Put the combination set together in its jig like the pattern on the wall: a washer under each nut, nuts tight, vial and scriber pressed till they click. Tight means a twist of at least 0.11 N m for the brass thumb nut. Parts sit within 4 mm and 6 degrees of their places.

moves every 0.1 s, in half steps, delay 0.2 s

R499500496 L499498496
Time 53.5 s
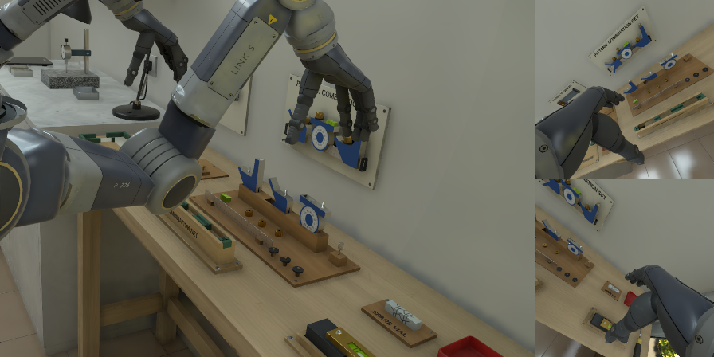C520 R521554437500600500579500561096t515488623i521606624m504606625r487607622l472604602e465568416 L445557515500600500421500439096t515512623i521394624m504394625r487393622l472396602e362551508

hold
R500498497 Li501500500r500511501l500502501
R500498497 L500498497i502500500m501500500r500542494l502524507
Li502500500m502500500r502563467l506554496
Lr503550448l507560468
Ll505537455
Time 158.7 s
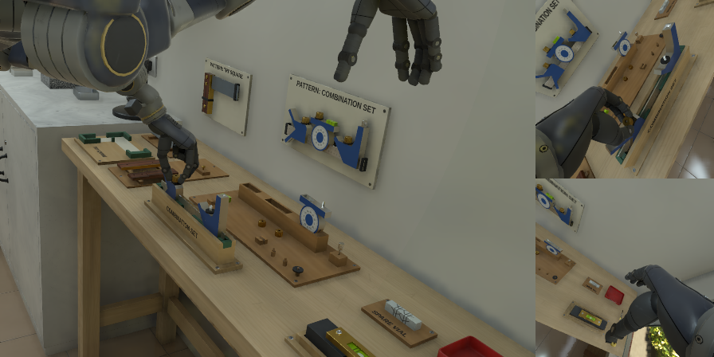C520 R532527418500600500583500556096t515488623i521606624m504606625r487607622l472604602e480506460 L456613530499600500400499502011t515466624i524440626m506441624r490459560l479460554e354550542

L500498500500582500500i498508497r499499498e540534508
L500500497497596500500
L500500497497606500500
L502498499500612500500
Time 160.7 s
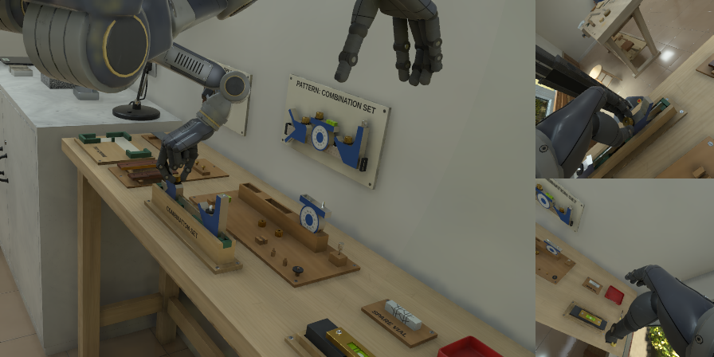C520 R533527418500600500583500556096t515488623i521606624m504606625r487607622l472604602e480505460 L457613531500600500591500541011t515466624i524440626m506441624r490457556l478458551e413537551

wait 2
L499498498500496500500t500496499i500503499m500501500
L499498498500484500500t500499500i500501500m500501500
L499498498500446500500t500501500i500499500m500499500
L499498498500408500500t500502500i500498500m500498500e444522510
L496498498500390500500
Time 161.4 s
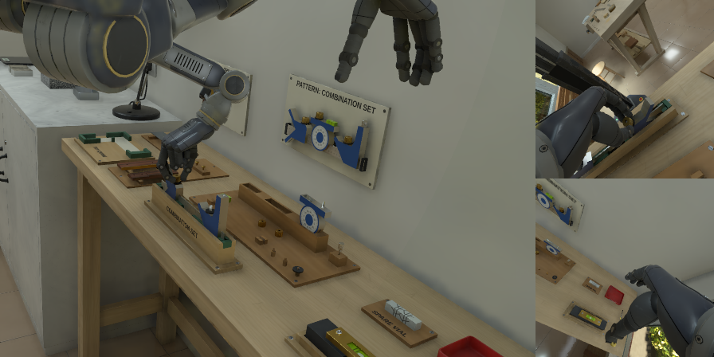C520 R533527418500600500583500556096t515488623i521606624m504606625r487607622l472604602e480505460 L457612531500600500587500550012t515467624i524440626m506440625r490457556l478458551e412538552

L496498498502386499500e405524508
L496498498502386499500i500498500r500501502l500500501e396518503
L497498500500386500500r500500503l500500503
L497498497499386498500m500499500r500500503e387522482
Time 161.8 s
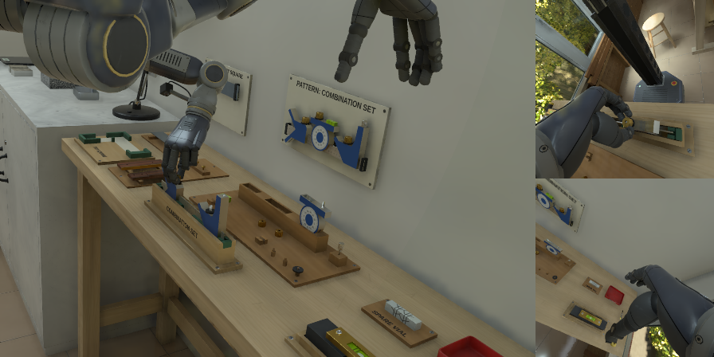C520 R533527418500600500583500556096t515488623i521606624m504606625r487607622l472604602e480505460 L456612531500600501522499597016t515469624i524438626m506438625r490457556l478458551e396543554

L497498497500386497500r500500502e389510475
L497500497500390500500r500500502l500500501
L499500496500394500500l500500501e420490475
L499498496502404499500r500500502
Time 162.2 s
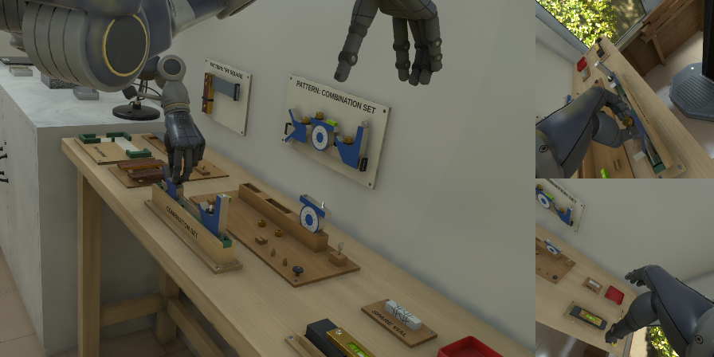C520 R532527418500600500583500556096t515488623i521606624m504606625r487607622l472604602e480505460 L456612531500600501441499581017t515469624i524436626m506437625r490457560l478458554e371546551

L499498496500418500500r500501501e456496482
L499498496499426498500r500501501l501501501e467528473
L499500496500424500500
L499498496500422500500r500501501e483578454
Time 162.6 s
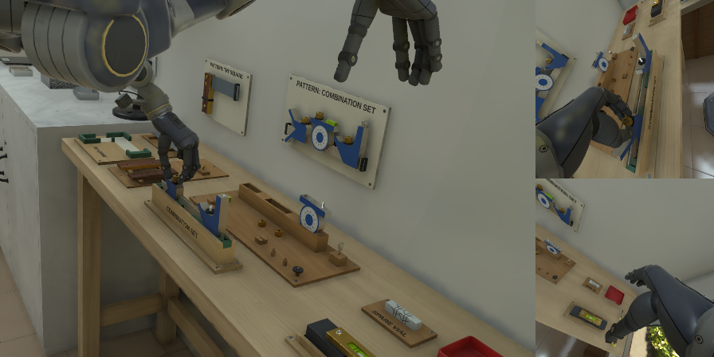C520 R532527418500600500583500556096t515488623i521606624m504606625r487607622l472604602e480506460 L456613531499600500403499526017t515469624i524436626m506437625r490458562l477459555e357544546

L500498497502420499500l500501501
L502498499503408500500r500501501
L501498502501396502500
L500498500502424499500l501500501
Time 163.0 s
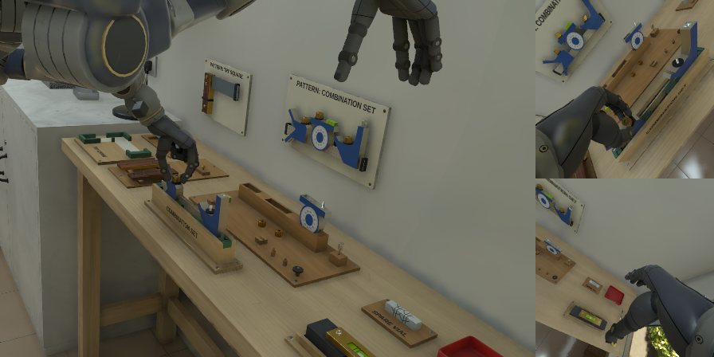C520 R532527418500600500583500556096t515488623i521606624m504606625r487607622l472604602e480506460 L456613530500600500405500468017t515469624i524436626m506437625r490459563l478460556e352560536

L499500498503468500500r500500501
Lt500501500r500500502l501500501
L497500500l500500501
Ll500500501
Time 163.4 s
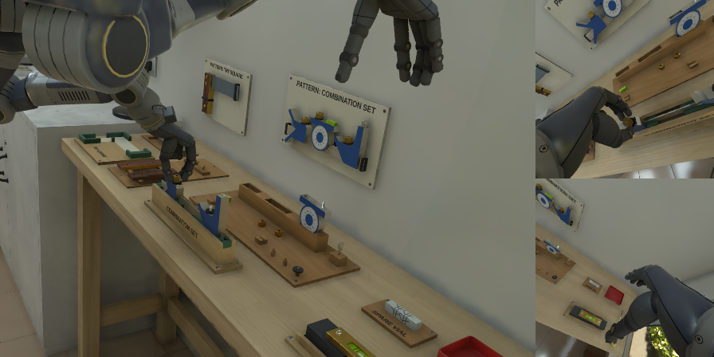C520 R533527418500600500583500556096t515488623i521606624m504606625r487607622l472604602e480506460 L456612530501600500428501430017t515469624i524436626m506437625r490459564l479460557e360578525

Ll500500501
Lt500496500i500505499m500504500r500500501l501501501
hold
Li500504500m500504501
Li499501500m500499500
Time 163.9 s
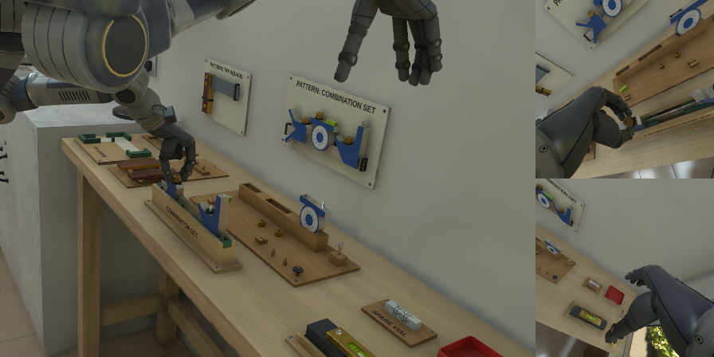C520 R533527418500600500583500556096t515488623i521606624m504606625r487607622l472604602e480506460 L456612530500600500428500431016t515469624i524437626m506438625r490459565l479461559e360578525

Lt501494498i499502499m500501499r500500498l500499499
Lt501490497i499504498m500503498r500500497l500500497
L499500498500516500500t501493497
L499500498498560501500t500495499r500500497l501500497
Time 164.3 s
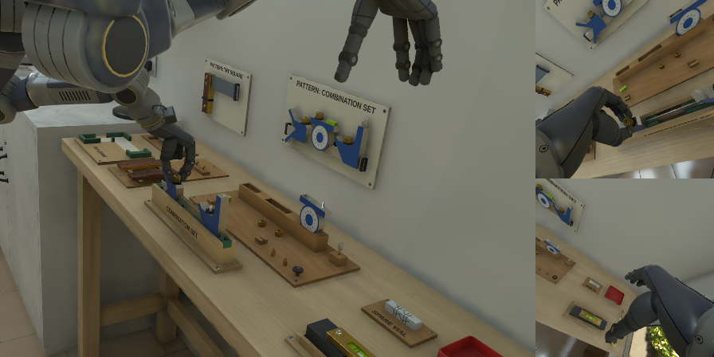C520 R533527418500600500583500556096t515488623i521606624m504606625r487607622l472604602e480506460 L456612530500600500428500431011t515466624i524440625m506440625r490459565l479461559e361577525

L499500498498592501500r500500497
L499500498499592498500t500494499i499505499m500503499l501499498
L499500498499584498500t501492498m500504499r500500497l500500498
L499500498500578500500t501491497l500500498
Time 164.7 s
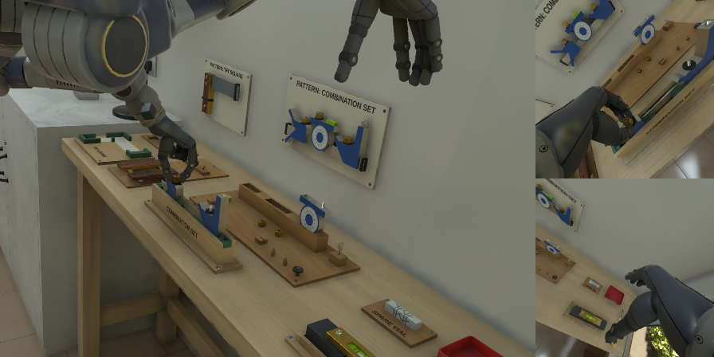C520 R532527418500600500583500556096t515488623i521606624m504606625r487607622l472604602e480506460 L456612530499600500404499471011t515466624i524440625m506440624r490460561l479461555e354565533

L499500498500574500500i499506498r500499497l500500498
L498500501500572500500t500491497l500499498
L500500500499574498500r500499498e534510513
L499500498499588498500l500499499e546546506
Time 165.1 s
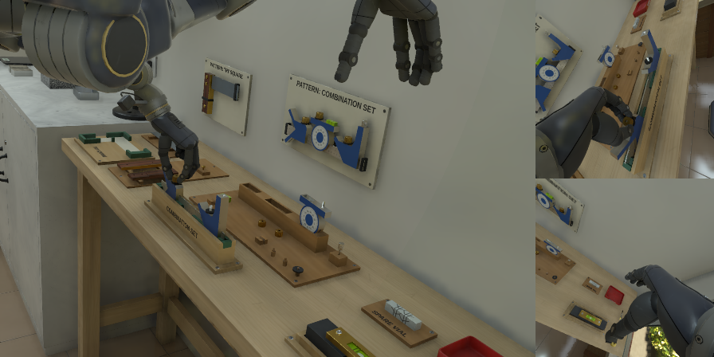C520 R533527418500600500583500556096t515488623i521606624m504606625r487607622l472604602e480506460 L456612531499600501404499527010t515465624i524440625m506441625r490459558l479460553e356544546

L499500496499600498500
L500500497500610500500r499499499l500499499
L500500497500614500500e614492531
L500500497500616500500
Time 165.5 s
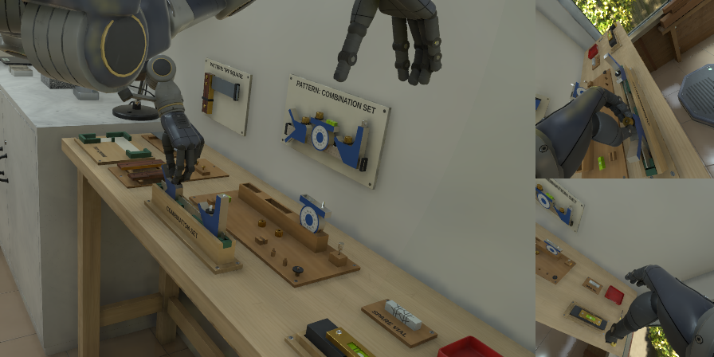C520 R532527418500600500583500556096t515488623i521606624m504606625r487607622l472604602e480506460 L456612531500600500442500582010t515465624i524441625m506441625r490458557l478459551e366548548

L500500497501616502500e622474516
L499500496501616502500e623462507
L499500496502618499500e612462498
L500500497502618499500
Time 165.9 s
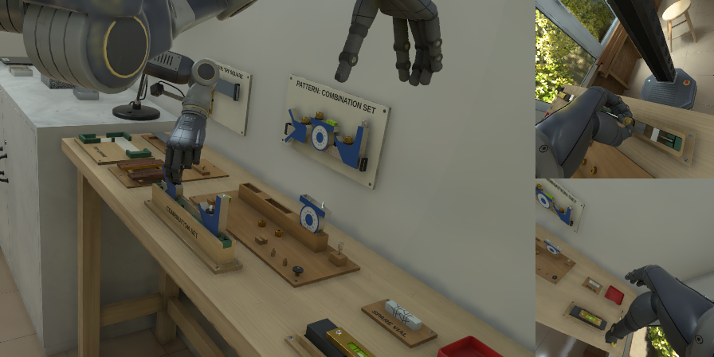C520 R533527418500600500583500556096t515488623i521606624m504606625r487607622l472604602e480506460 L456613531500600500525500597010t515465624i524441625m506441625r490458556l478458551e390545553

L500500497501612502500e581474485
L497500497501576502500
L497500497500532500500
hold
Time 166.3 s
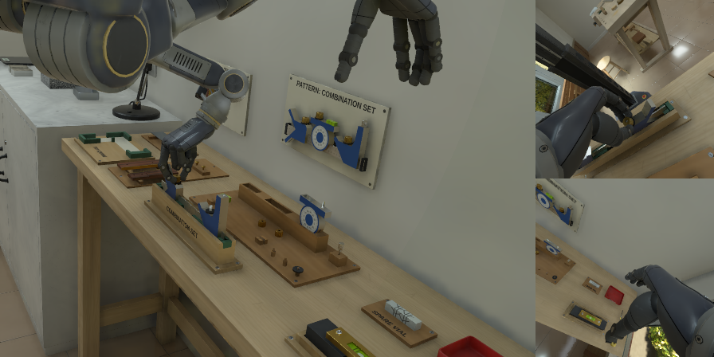C520 R533527418500600500583500556096t515488623i521606624m504606625r487607622l472604602e480506460 L457612531500600500588500547010t515466624i524441625m506441625r490458556l478458551e411538552

hold
hold
hold
L499500498502496499500t500495499i500503499m500503499
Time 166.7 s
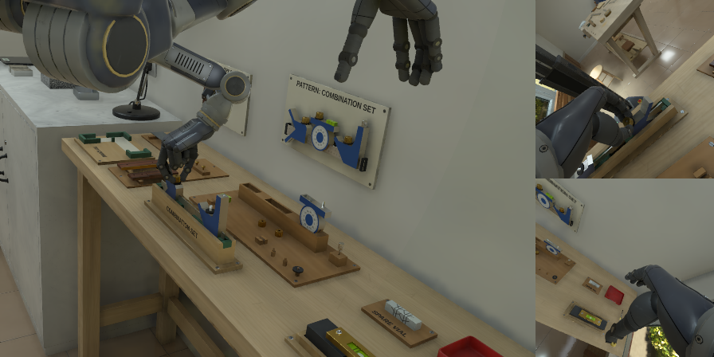C520 R533527418500600500583500556096t515488623i521606624m504606625r487607622l472604602e480505460 L457613530500600499591500541010t515466624i524441625m506441625r490458556l478458551e413537551

L499500498502484499500t500499500i500501500m500501500
L497500500500446500500t500501500i500499500m500499500e474512506
L497500500500408500500t500502500i500497500m500497500
L497500500500390500500e421526511
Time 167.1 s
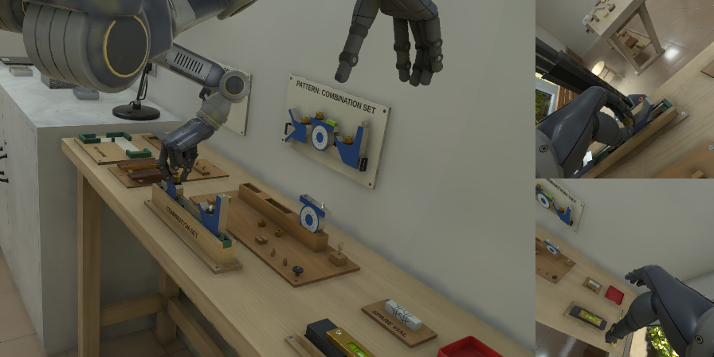C520 R533527418500600500583500556096t515488623i521606624m504606625r487607622l472604602e480505460 L457613530500600500587500550011t514467624i524441625m507441625r490458556l478458551e412538552

L497498500500386500500m500499500
L497498500500384500500e395522501
L497498497500386500500t500499500
L497498497502386499500e386514485
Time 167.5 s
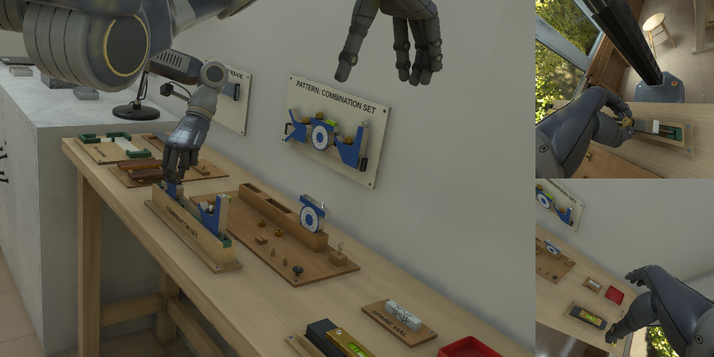C520 R533527418500600500583500556096t515488623i521606624m504606625r487607622l472604602e480505460 L456613531499600500522500598015t514468624i524438625m507438625r490458556l478458551e396543554

L497498497502386499500
L497498497500390500500e400500474
L497498497500394500500
L497500497502404499500t501501500m500499500r500501502l500502502e439474483
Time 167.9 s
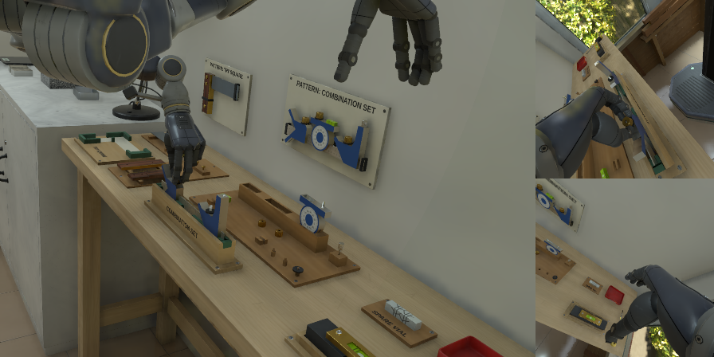C520 R532527418500600500583500556096t515488623i521606624m504606625r487607622l472604602e480505460 L456613531499600500441499580015t514468624i524438625m507438625r490458556l478458551e371546551

L499500496502416499500e456496482
L499498496499424498500l500500501e462542467
L501498494499424498500r500500502l501500501e470574455
L500498497500420500500
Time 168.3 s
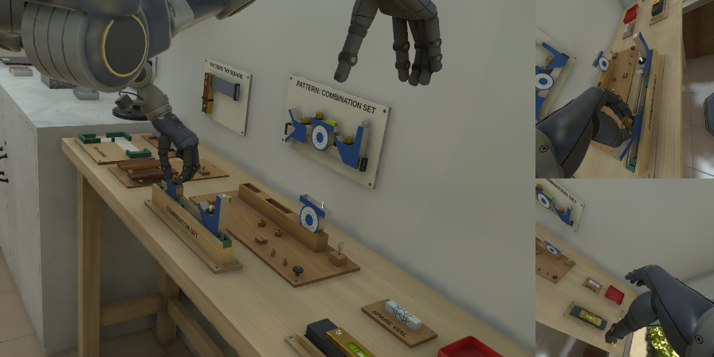C520 R533527418500600500583500556096t515488623i521606624m504606625r487607622l472604602e480506460 L456613531499600500403499525016t515468624i524438625m507437625r490459558l478460552e357544546

L500498497501418502500r500500501
L500498500503406500500
L500498500503398500500
L500498500500428500500
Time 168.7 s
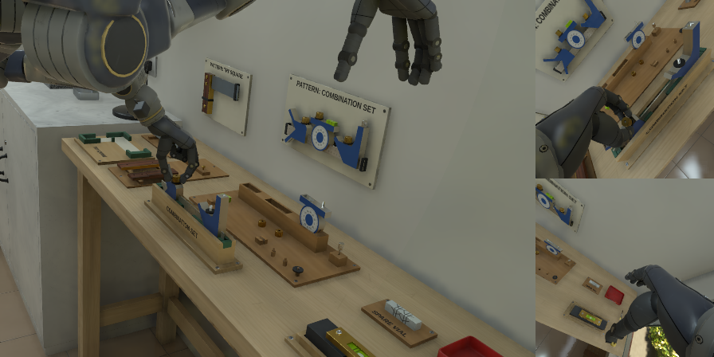C520 R532527418500600500583500556096t515488623i521606624m504606625r487607622l472604602e480506460 L456613530500600499406499466016t515468624i524438625m507437625r490459559l479460553e353562535

L499500498501470502500r500500502l500500501
Lt500501500i500499500l500500502
Lr500500503
Ll500500502
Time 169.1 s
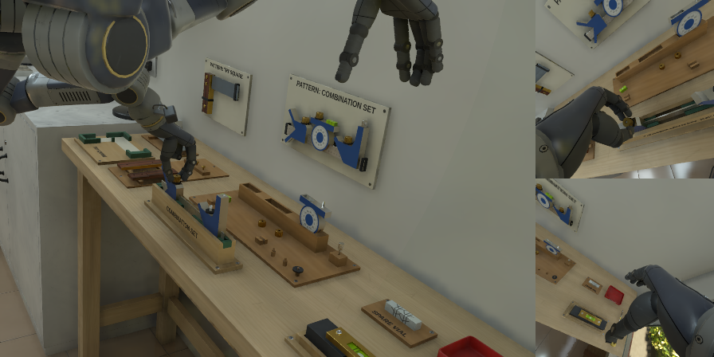C520 R533527418500600500583500556096t515488623i521606624m504606625r487607622l472604602e480506460 L456612530500600500429500430016t515468624i524438625m507437625r490459560l478460554e361578524

Lr500500502
Lr500500502l500500502
L500500497r500500502
Lr500500502l501500502
L499500498
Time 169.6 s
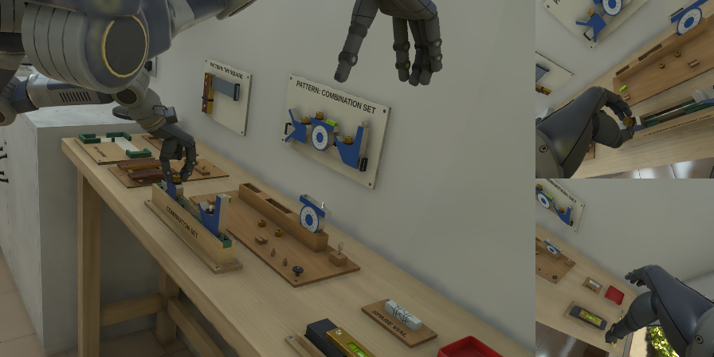C520 R533527418500600500583500556096t515488623i521606624m504606625r487607622l472604602e480506460 L456613530500600500429500430017t515469624i524437625m507437625r490459564l478460557e361578525

Lr500501501
Lr500501501l500500501
Lt500496500i500504500m500505500l500501501
hold
Lt500496500i500504500m500505500
Lt500501500i499505500m500499500
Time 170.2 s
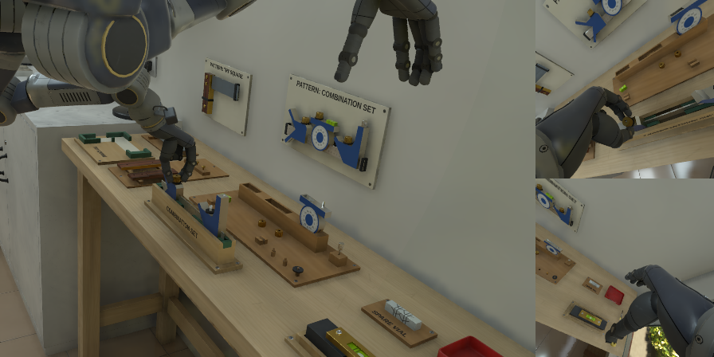C520 R533527418500600500583500556096t515488623i521606624m504606625r487607622l472604602e480506460 L456613530500600500429500430016t515469624i524438625m507438625r490460566l478461559e361578525

Lt501494498i499503499m499503498r500500499
Lt501486496i498505498m499507497r500500497l501499498
Lt502485495
Li499505498r500500497l501499497
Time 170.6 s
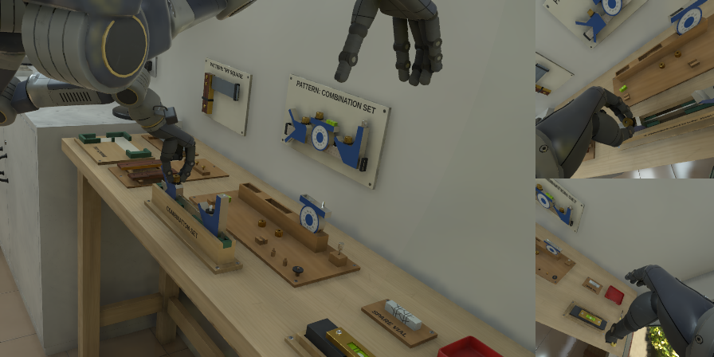C520 R533527418500600500583500556096t515488623i521606624m504606625r487607622l472604602e480506460 L456613530500600500429500430012t515468624i524441626m506440625r490460566l478461559e361578525

L499500498500520500500t501488496i499506498r500500497
L499500498500562500500i499507498m500507497r500500497l500500498
L497500497500588500500t500488496m500508497r500500497l500500498
L496500498499592498500t500486495i499508497m500508496r500500497l500500498
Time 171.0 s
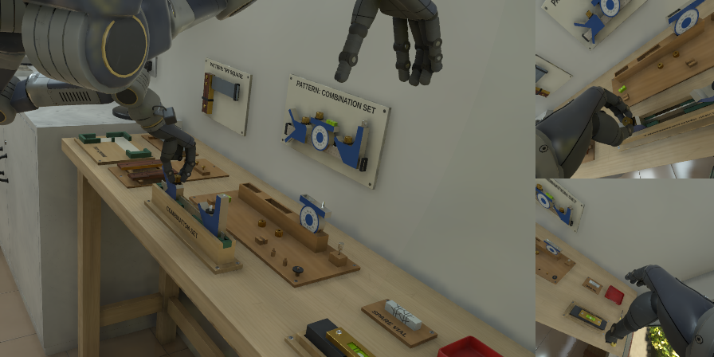C520 R533527418500600500583500556096t515488623i521606624m504606625r487607622l472604602e480506460 L456613530500600500425500434009t516465624i524440625m506441625r490460562l479460556e360577526

L499500498497588500500t500484495i498509497m500509496l500499498
L499500498498582501500t500483494m500510496r500499497l500499498
L499500498500576500500t499483494l500499498e529428544
L499500498500574500500l500499498
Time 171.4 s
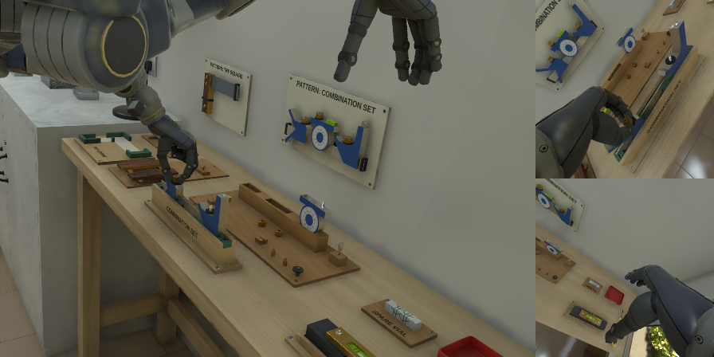C520 R532527418500600500583500556096t515488623i521606624m504606625r487607622l472604602e480506460 L456613530499600500400499494009t516465624i524441625m506441625r490460559l479460554e353553540

L499498498500580500500
L499498498499586498500i499510496m500510495r500498499
L500500497497594500500t498485495i499509497
L500500497500600500500t498489497i499506498m500507497e590506527
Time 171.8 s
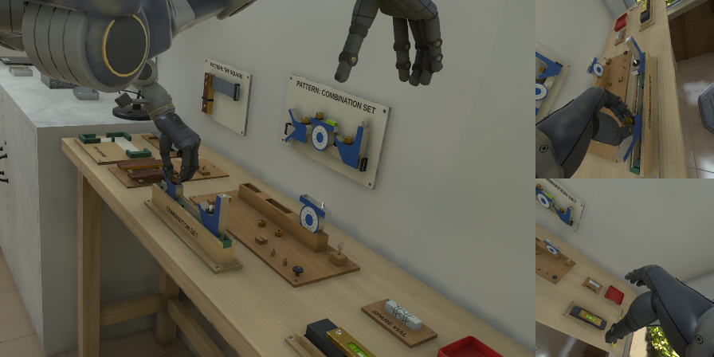C520 R533527418500600500583500556096t515488623i521606624m504606625r487607622l472604602e480505460 L456613531499600501413499549009t516464624i523441625m506441626r490459557l478458551e360544547

L500498497500602500500t498489496
L500498497500604500500t499486495i499506498m500508496r499499500e609486522
L500500497500604500500t499484494i499507497m499509495
L500498497501604502500t499482493i498508497m499510495e609480506
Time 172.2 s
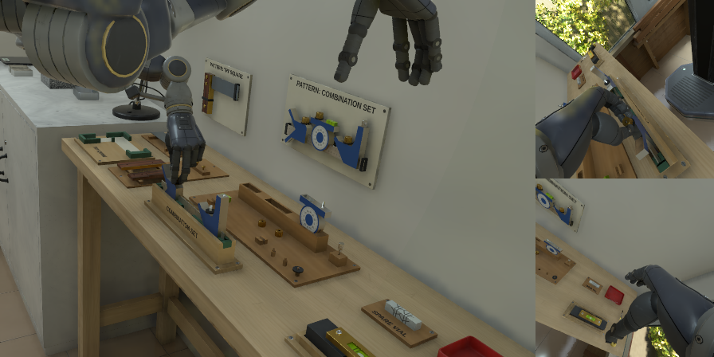C520 R533527418500600500583500556096t515488623i521606624m504606625r487607622l472604602e480506460 L456613531500600500468500595009t515465624i524441625m506441626r490457556l478458551e377546552

L500498497503602500500
L499498496502602499500e596476493
L499498496500604500500t499485495m500509496
L500498497501600502500t499486495i499507497e578478485
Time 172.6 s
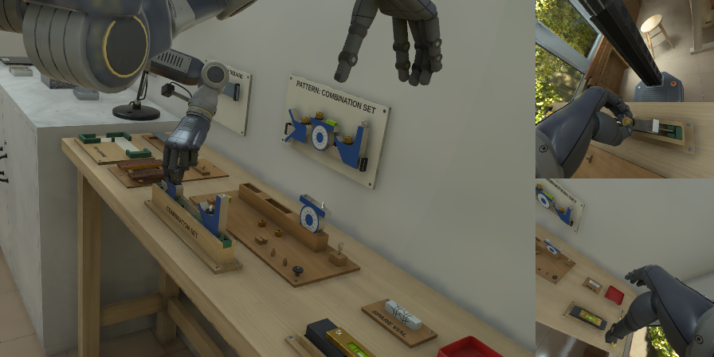C520 R533527418500600500583500556096t515488623i521606624m504606625r487607622l472604602e480506460 L457613531500600500544500590008t515464624i524441625m505441625r490457556l478458551e399542554

L500498497501568502500t498489496i499506498m500508496
L499498496500528500500
hold
L497498500
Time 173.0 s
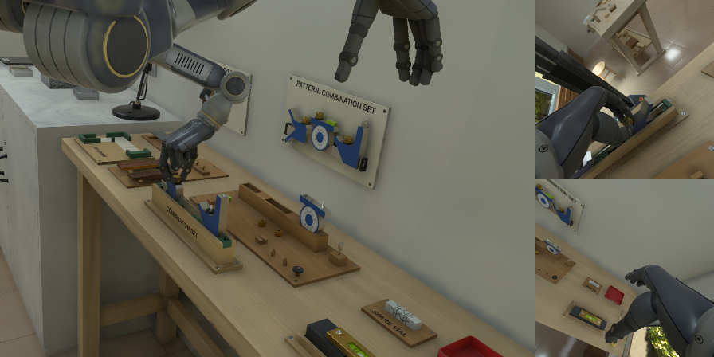C520 R533527418500600500583500556096t515488623i521606624m504606625r487607622l472604602e480505460 L457613531499600500590501543009t515465624i524441625m505441625r490457556l478458551e413538551

hold
hold
hold
hold
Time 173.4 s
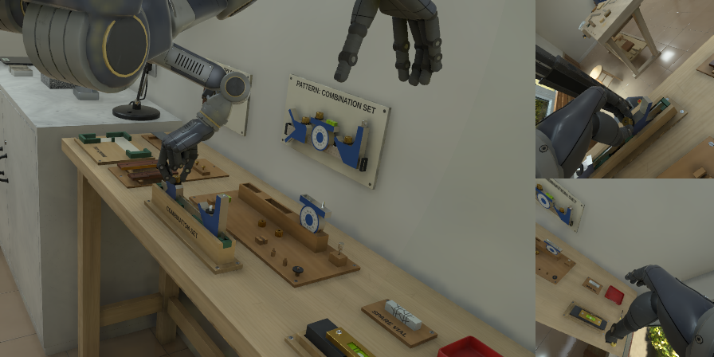C520 R533527418500600500583500556096t515488623i521606624m504606625r487607622l472604602e480505460 L457613531500600499591501541009t514465624i524441625m505441625r490457556l478458551e413538551

L500496500
hold
hold
hold
L499498496502496499500t499493498i499503499m500505498
